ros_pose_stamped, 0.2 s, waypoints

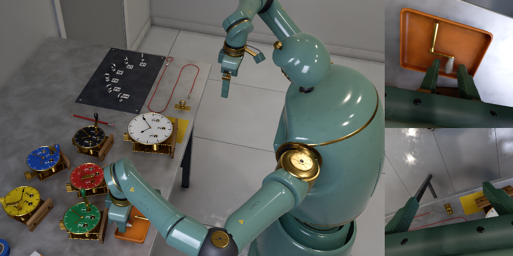R 407 -61 201, 0 0 -100, 0 100 0, 110. L 558 434 19, 3 1 -100, -15 99 1, 30. Camera 223 973 1009, 20 -69 -70, -94 -33 5
right_pose: {position: {x: 0.4074, y: -0.0612, z: 0.2014}, orientation: {x: 0.000, y: -1.000, z: 0.000, w: 0.001}}
right_gripper: {position: 0.1100}
left_pose: {position: {x: 0.5577, y: 0.4340, z: 0.0187}, orientation: {x: -0.077, y: 0.997, z: 0.006, w: 0.017}}
left_gripper: {position: 0.0300}

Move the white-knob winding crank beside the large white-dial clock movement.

right_pose: {position: {x: 0.4076, y: -0.0612, z: 0.2012}, orientation: {x: 0.000, y: -1.000, z: 0.000, w: 0.001}}
left_pose: {position: {x: 0.5569, y: 0.4340, z: 0.0164}, orientation: {x: -0.077, y: 0.997, z: 0.006, w: 0.018}}
